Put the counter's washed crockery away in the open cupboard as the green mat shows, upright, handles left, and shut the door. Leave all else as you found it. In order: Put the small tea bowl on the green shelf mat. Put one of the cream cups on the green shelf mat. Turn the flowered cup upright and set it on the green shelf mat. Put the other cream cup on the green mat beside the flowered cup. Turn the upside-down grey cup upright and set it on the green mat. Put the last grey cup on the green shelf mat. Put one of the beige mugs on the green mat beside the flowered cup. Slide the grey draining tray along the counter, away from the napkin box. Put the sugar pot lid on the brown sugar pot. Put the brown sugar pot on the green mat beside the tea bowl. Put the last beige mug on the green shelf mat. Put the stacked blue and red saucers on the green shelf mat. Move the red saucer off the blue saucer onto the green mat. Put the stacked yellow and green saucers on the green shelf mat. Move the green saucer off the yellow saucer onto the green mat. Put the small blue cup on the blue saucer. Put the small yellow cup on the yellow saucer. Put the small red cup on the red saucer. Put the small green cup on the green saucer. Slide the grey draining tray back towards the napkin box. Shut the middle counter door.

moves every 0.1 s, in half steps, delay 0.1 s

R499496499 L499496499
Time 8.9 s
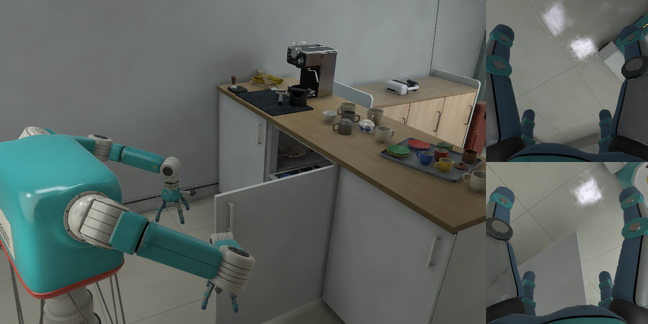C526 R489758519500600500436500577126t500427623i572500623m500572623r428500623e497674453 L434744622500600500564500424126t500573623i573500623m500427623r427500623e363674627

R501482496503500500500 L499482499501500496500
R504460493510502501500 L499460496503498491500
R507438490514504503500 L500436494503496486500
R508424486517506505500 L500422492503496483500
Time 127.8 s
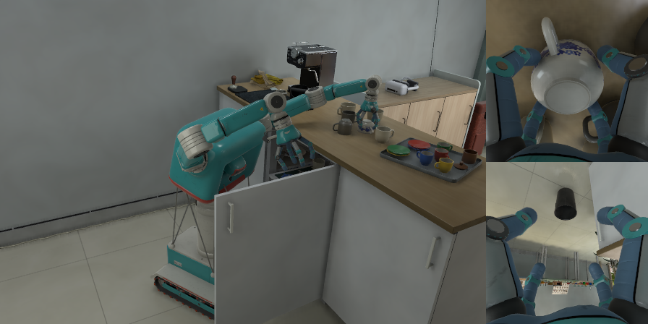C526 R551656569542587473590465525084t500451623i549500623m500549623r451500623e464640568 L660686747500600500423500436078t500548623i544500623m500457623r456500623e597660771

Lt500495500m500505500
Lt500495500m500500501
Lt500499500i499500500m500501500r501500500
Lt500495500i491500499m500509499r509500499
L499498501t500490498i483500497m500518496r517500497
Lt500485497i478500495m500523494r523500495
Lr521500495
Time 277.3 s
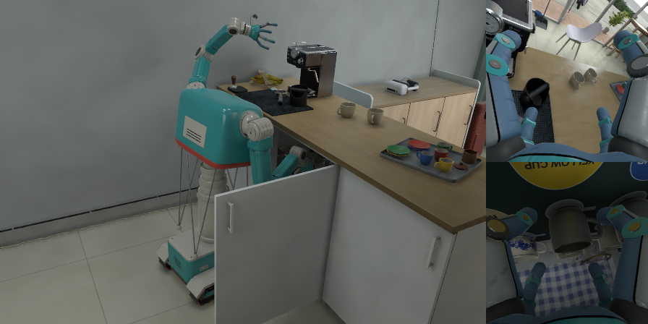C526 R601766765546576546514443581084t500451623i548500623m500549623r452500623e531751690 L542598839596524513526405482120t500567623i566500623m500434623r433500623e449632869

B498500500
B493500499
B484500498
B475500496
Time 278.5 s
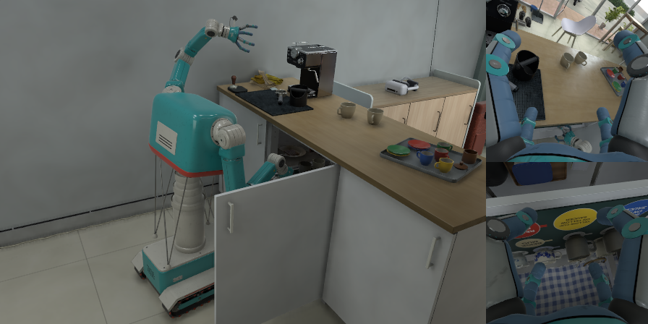C526 R569766737547576545516443580084t500451623i548500623m500549623r452500623e497752664 L512598813597524510526405481120t500567623i566500623m500434623r433500623e419632845

B429500487
B430500487
B431501486
B436500486
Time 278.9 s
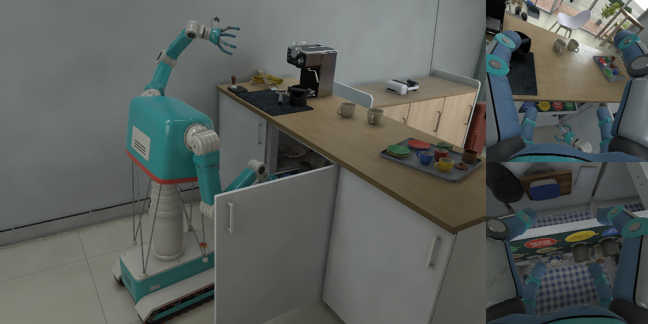C526 R544766717548576544518443580084t500451623i548500623m500549623r452500623e471752645 L489598794597524508525405481120t500567623i566500623m500434623r433500623e397632828

B440500487
B445501485
B451501486
B458500488
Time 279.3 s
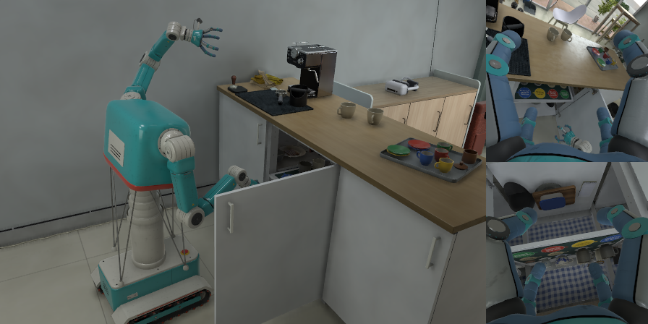C526 R521766698549576543520443579084t500451623i548500623m500549623r452500623e444752627 L467597776597524506525405480120t500567623i566500623m500434623r433500623e375632811

B467500490
B476500489
B484500490
hold
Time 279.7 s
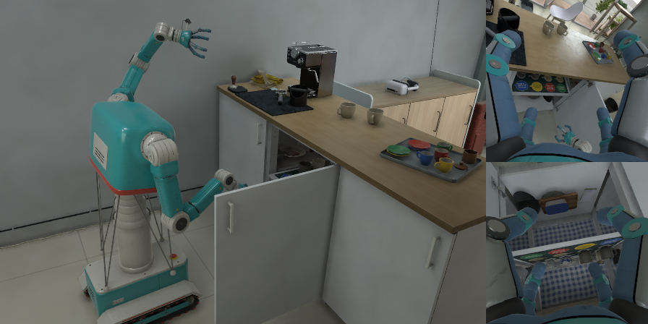C526 R510767689549576542521443579084t500451623i548500623m500549623r452500623e434752620 L458598769597524504525405480120t500567623i566500623m500434623r433500623e367632805

hold
hold
hold
hold
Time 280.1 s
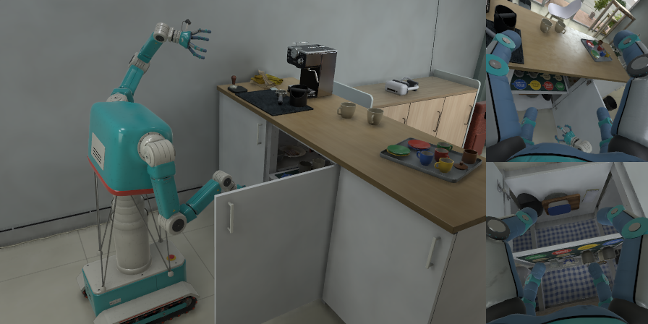C526 R510767687550576541522443579084t500451623i548500623m500549623r452500623e433752619 L458598767597524503524405479120t500567623i566500623m500434623r433500623e368632805

hold
B500500500
R500496503500498500500
R502494510500496500500
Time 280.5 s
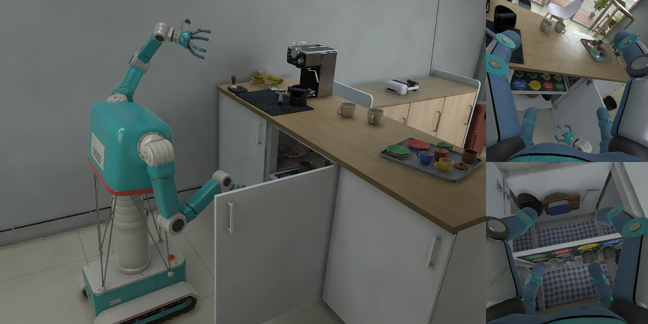C526 R510766687550576541522443579084t500451623i548500623m500549623r452500623e433752619 L458598767597524503524405479120t500567623i566500623m500434623r433500623e368632805

R503492523499492499500
R505486532499486499500e534494508
R506482542499482499500e548492508
R509480551496478499500e558488512
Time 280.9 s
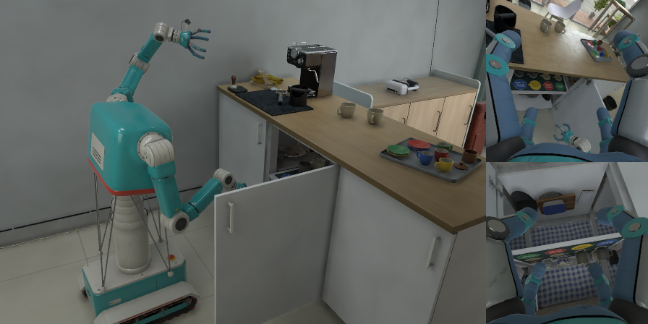C526 R510765692548576544517443581084t500451623i548500623m500549623r452500623e437751621 L458598767597524503524405479120t500567623i566500623m500434623r433500623e368632805

R511476558494474497500e567482517
R514472561491472497500e574476521
R518468559490470496500e582470524
R521462559487468493500e587460525
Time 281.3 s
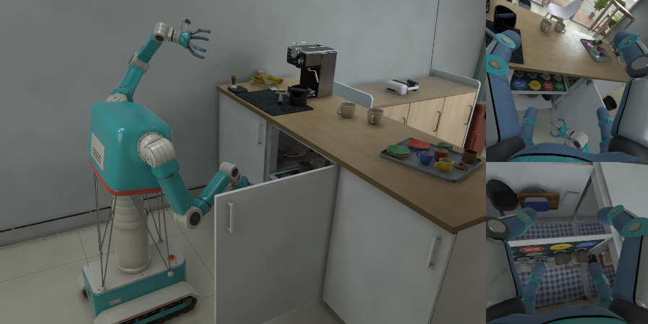C526 R513761704540578548501447585084t500451623i548500623m500549623r452500623e451747624 L458597767597524503524405479120t500567623i566500623m500434623r433500623e368632805

R526458553484468493500e591450527
R533450549481470493500e594438530
R539444540481474493500e592428531
R546434533480476492500e590418531
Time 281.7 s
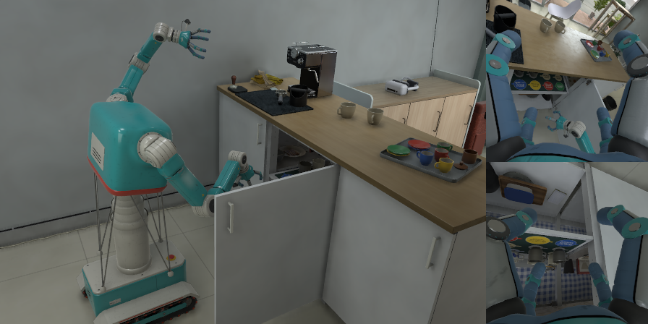C526 R518752716533582547478458588084t500451623i548500623m500549623r452500623e471737630 L458598767597524503524405479120t500567623i566500623m500434623r433500623e368632805

R553426523479478490500e585408530
R558416515480482492500e577400527
R562404505480488492500e568392524
R562396496480492492500e561388520
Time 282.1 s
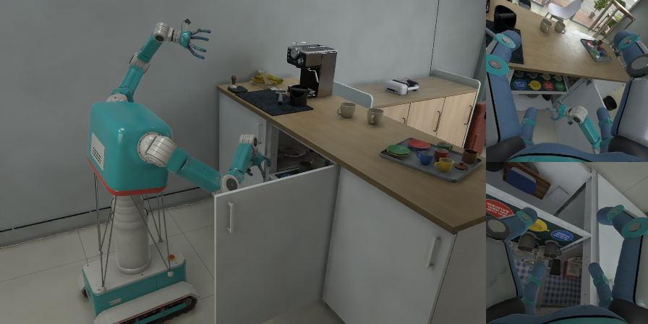C526 R530737721531586540462473588084t500451623i548500623m500549623r452500623e489717637 L458598767597524503524405479120t500567623i566500623m500434623r433500623e368632805

R562386488481494493500e553384515
R559380479486498495500e541386509
R555376475490502496500e531388505
R548374471493504496500e523392502
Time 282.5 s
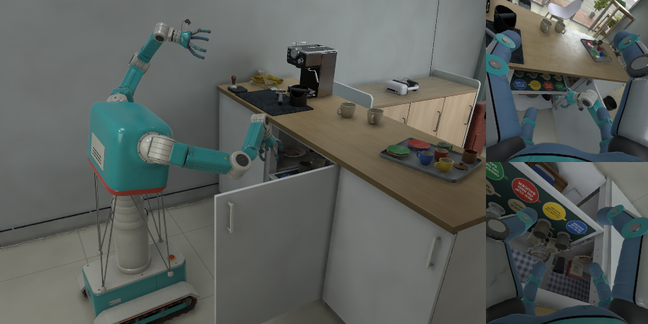C526 R543714719534589529457487589084t500451623i548500623m500549623r452500623e500692640 L458598767597524503524405479120t500567623i566500623m500434623r433500623e368632805

R540376467494504497500e514400497
R533378463497504497500e508406494
R526390464499504499500e501418490
R519398466501506499500e498426487
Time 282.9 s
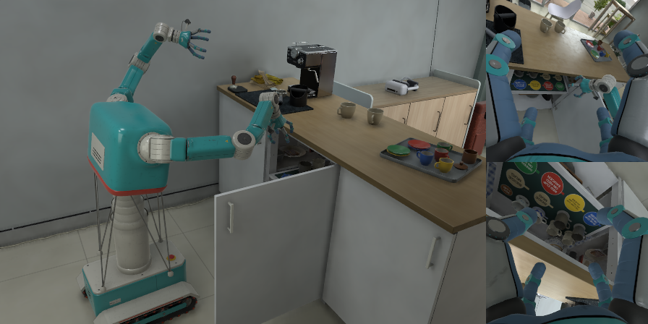C526 R553688712537590524459492591084t500451623i548500623m500549623r452500623e504670639 L458598767597524503524405479120t500567623i566500623m500434623r433500623e368632805

R514412469e496440487
R509422470503504500500e496448490
R504442476e496464493
R503456483503502500500e497470492
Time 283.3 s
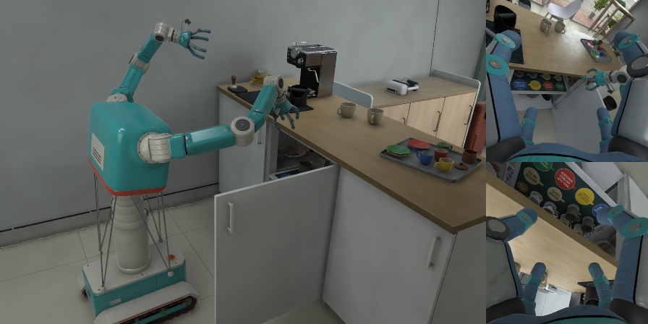C526 R556669705538589524462491592084t500451623i548500623m500549623r452500623e503656637 L458598767597524503524405479120t500567623i566500623m500434623r433500623e368632805

R501474490e497484494
hold
R499494499
hold
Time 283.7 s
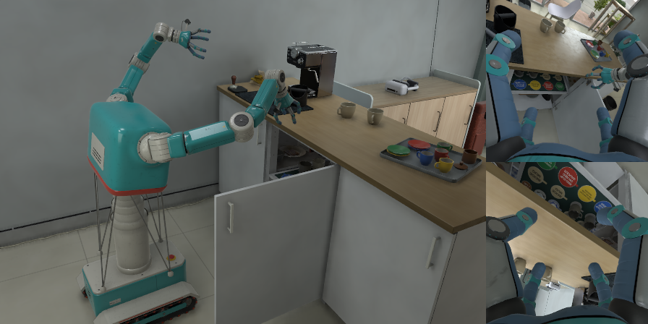C526 R557663702538589525463490592084t500451623i548500623m500549623r452500623e503652636 L458598767597524503524405479120t500567623i566500623m500434623r433500623e368632805

hold
hold
hold
hold
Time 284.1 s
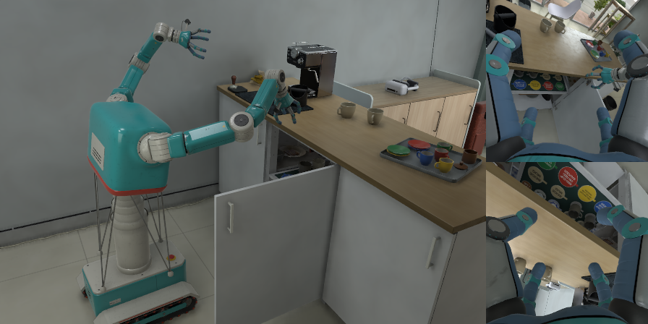C526 R557663702538589525463490592084t500451623i548500623m500549623r452500623e503652636 L458598767597524503524405479120t500567623i566500623m500434623r433500623e368632805

hold
R496496499
hold
hold
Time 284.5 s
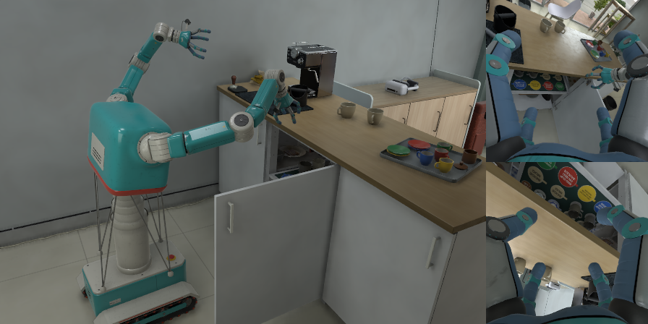C526 R556663703538589525463490592084t500451623i548500623m500549623r452500623e503652636 L458598767597524503524405479120t500567623i566500623m500434623r433500623e368632805

hold
B501500500
B506500500
R500498500 B513500500
B521500500
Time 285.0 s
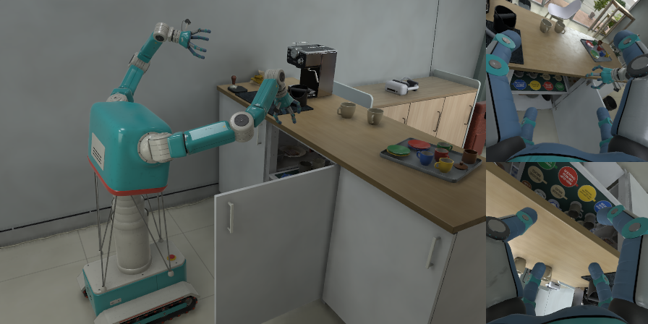C526 R557663703538589525463490592084t500451623i548500623m500549623r452500623e504652637 L458597768597524503524405479120t500567623i566500623m500434623r433500623e369632806

B529500501
B536500502
B543500502
B550500503
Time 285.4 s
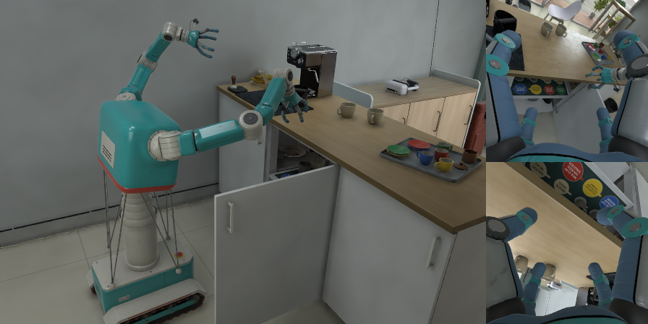C526 R567663709538589525463490592084t500451623i548500623m500549623r452500623e514652643 L469597774597524503524405479120t500567623i566500623m500434623r433500623e379632812

B555500503
B560500503
B565501503
B567501504
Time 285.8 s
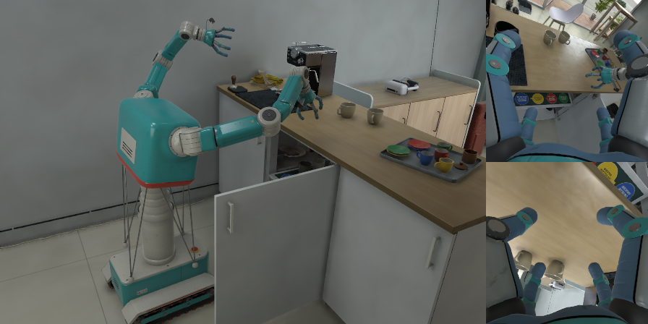C526 R587663721538589525463490592084t500451623i548500623m500549623r452500623e533652655 L488597786597524503524405479120t500567623i566500623m500434623r433500623e399632825

B570501502
B572501501
B572501501
B572501500
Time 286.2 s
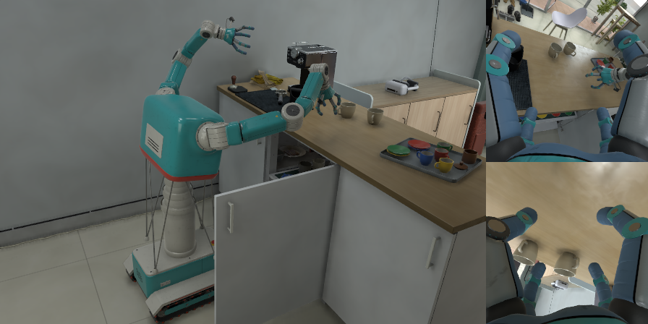C526 R612663739538589525462490592084t500451623i548500623m500549623r452500623e559652672 L513597803597524504524405479120t500567623i566500623m500434623r433500623e423632840

B570501499
B568501498
B565501498
L500498500 B560501498
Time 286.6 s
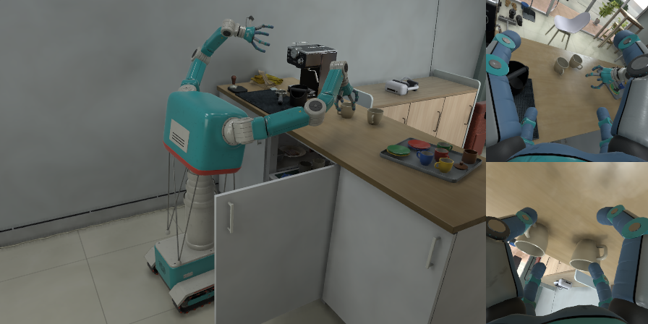C526 R638663756538589525462490592084t500451623i548500623m500549623r452500623e585652689 L538597819597524504524405479120t500567623i566500623m500434623r433500623e448632856

B556501498
B551501498
B544501498
B537501498
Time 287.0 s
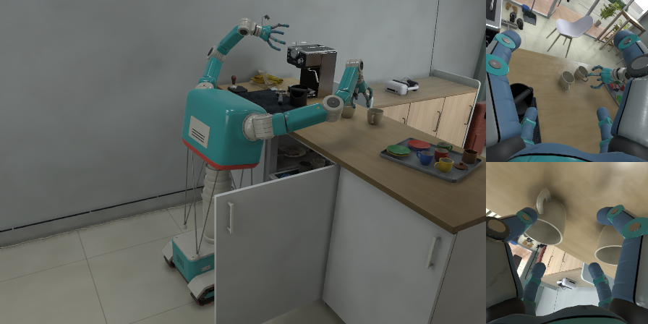C526 R659663769538589525462490592084t500451623i548500623m500549623r452500623e606652702 L559597833597524505525405480120t500567623i566500623m500434623r433500623e468632869

B530500498
B522500498
B514500498
hold
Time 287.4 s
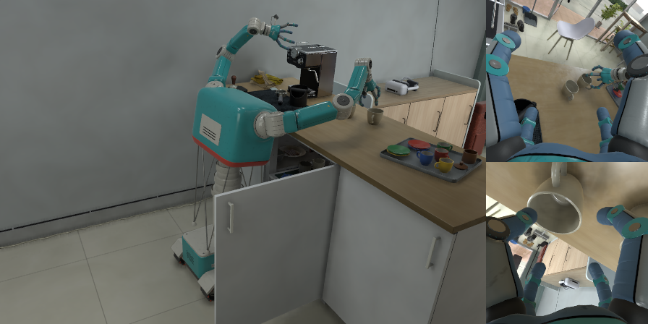C526 R670663777537589525462490592084t500451623i548500623m500549623r452500623e617652709 L570598840597524505525405480120t500567623i566500623m500434623r433500623e479632877

hold
hold
hold
hold
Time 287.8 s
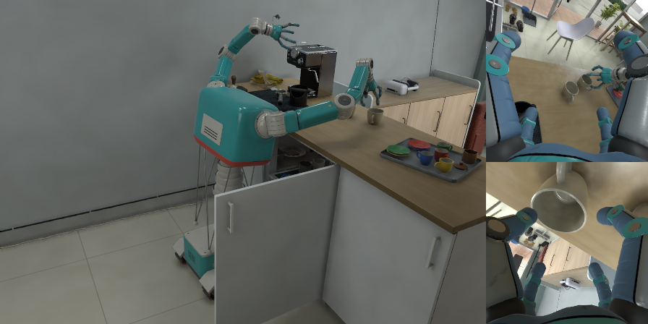C526 R671663776538589525462490592084t500451623i548500623m500549623r452500623e618652710 L571597840597524504524405479120t500567623i566500623m500434623r433500623e481632877

hold
hold
R504502499t500493500i507500500m500507500r492500500 B500500500
R510510498499500501500t500491500i509500500m500509500r491500500
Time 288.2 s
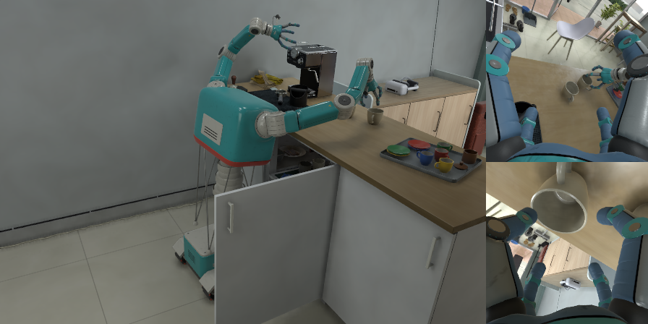C526 R671663776538589525462490592084t500451623i548500623m500549623r452500623e618652710 L571597840597524504524405480120t500567623i566500623m500434623r433500623e481632877

R514518500
R517520500499502501500
R518524498500502503500r498500500
R518526498499502504500
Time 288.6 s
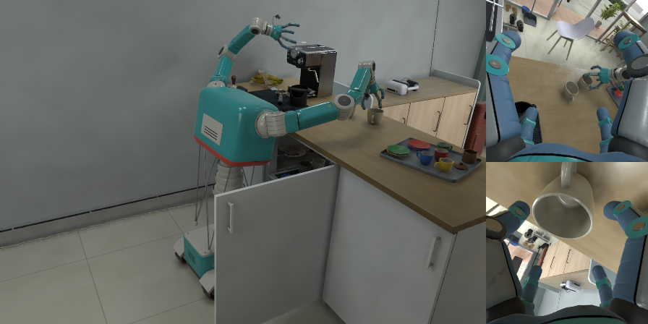C526 R674667776537590524463491592100t500443623i557500623m500557623r444500623e618653711 L571597840597524504524405480120t500567623i566500623m500434623r433500623e481632877

R516530498i501500500
R511530500499500501500
R504534499497500503500
R500534500497500503500
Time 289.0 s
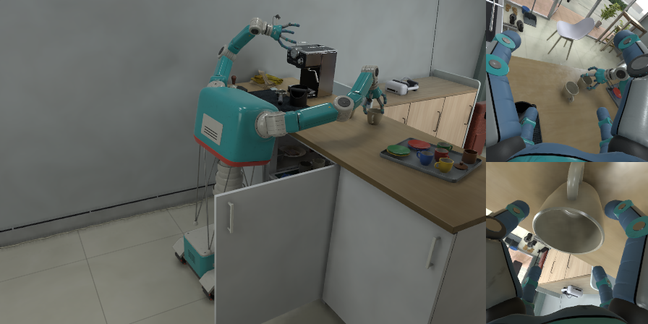C526 R678674776535591523464491593101t500443623i557500623m500557623r443500623e618656713 L571597840597524504524405480120t500567623i566500623m500434623r433500623e481632877

R500536500497500503500
R500534500497500503500
R499526499497500503500
R497518500
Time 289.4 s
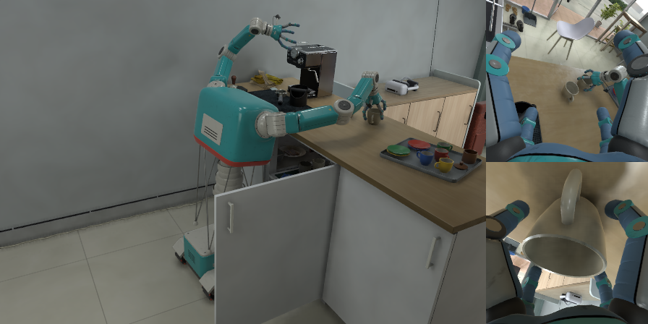C526 R678683776532592521464492593101t500443623i558500623m500557623r443500623e618661713 L571597840597524504524405480120t500567623i566500623m500434623r433500623e481632877

R499508499
hold
hold
hold
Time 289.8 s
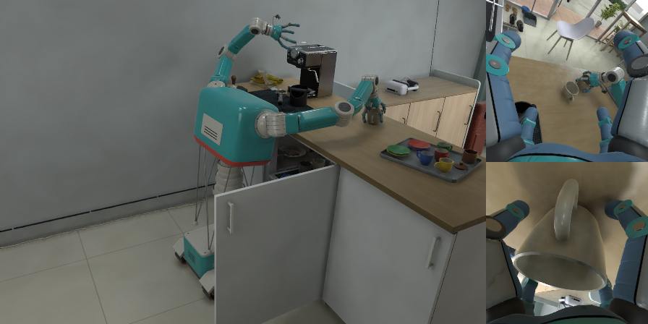C526 R678685776532593520464492593101t500443623i558500623m500557623r443500623e619662713 L571597840597524504524405480120t500567623i566500623m500434623r433500623e481632877

Rt500505500i495500500m500495500r505500500
hold
Rt500505500i495500500m500495500
Ri495500500m500495500r505500500
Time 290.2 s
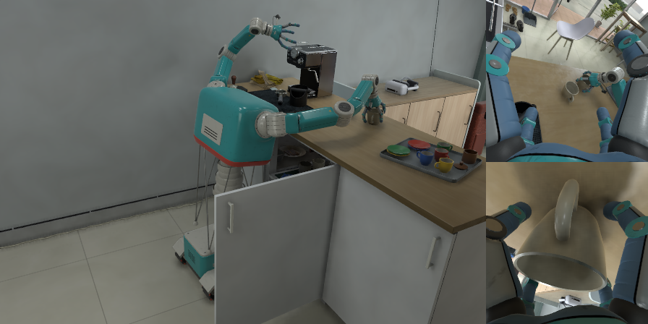C526 R678685776532593520464492593095t500446623i555500623m500554623r446500623e619662713 L571597840597524504524405480120t500567623i566500623m500434623r433500623e481632877

Ri495500500m500495500r505500500
Rt500501500i495500500m500495500r505500500
Rt500502500i495500500m500495500r505500500
Rt500503500i495500500m500495500r505500500
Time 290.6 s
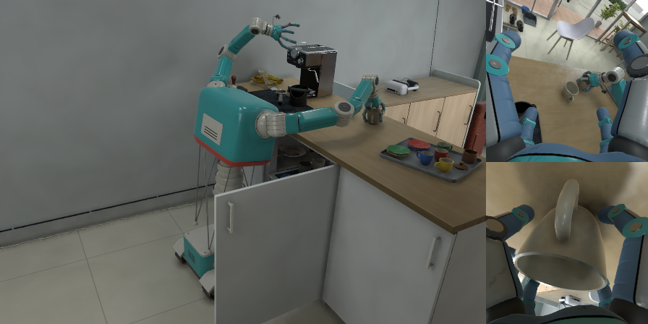C526 R678685776532593520464492593087t500448623i549500623m500548623r451500623e619661713 L571597840597524504524405480120t500567623i566500623m500434623r433500623e481632877

Rt500504500i495500500m500495500r505500500
Rt500504500i495500500m500495500r499500500
Rt500504500i495500500m500495500r499500500
Rt500504500i500500501m500495500
